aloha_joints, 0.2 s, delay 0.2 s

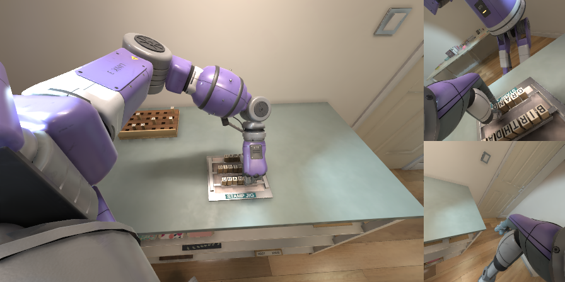R joints 18 120 18 131 86 -53 59, 440 -261 317, 0 0 -100, 100 0 0, 96, tips 15 -12 123, 21 106 124, 4 106 125, -13 107 122. L joints 111 49 -113 93 126 -66 -103, 410 177 50, 0 0 -100, 65 76 0, 3, tips 15 -33 124, 16 -58 125, 7 -45 63, -11 -43 56. Torso joints 424. Base. Head 46 47. Camera 144 57 525, 47 49 -74, 72 -69 0
[1.942, 0.854, -1.964, 1.619, 2.192, -1.159, -1.791, 0.03, 0.015, -0.033, 0.124, 0.016, -0.058, 0.125, 0.007, -0.045, 0.063, -0.011, -0.043, 0.056, 0.320, 2.097, 0.311, 2.292, 1.499, -0.925, 1.035, 1.00, 0.015, -0.012, 0.123, 0.021, 0.106, 0.124, 0.004, 0.106, 0.125, -0.013, 0.107, 0.122, 0.424, 0.000, 0.000, 0.000, 0.804, 0.828]

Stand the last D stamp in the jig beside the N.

[1.940, 0.853, -1.964, 1.617, 2.192, -1.158, -1.793, 0.08, 0.015, -0.031, 0.124, 0.016, -0.061, 0.125, 0.007, -0.044, 0.063, -0.010, -0.042, 0.056, 0.321, 2.097, 0.311, 2.292, 1.499, -0.926, 1.034, 1.00, 0.015, -0.012, 0.123, 0.021, 0.106, 0.124, 0.004, 0.106, 0.125, -0.013, 0.107, 0.122, 0.424, 0.000, 0.000, 0.000, 0.802, 0.828]
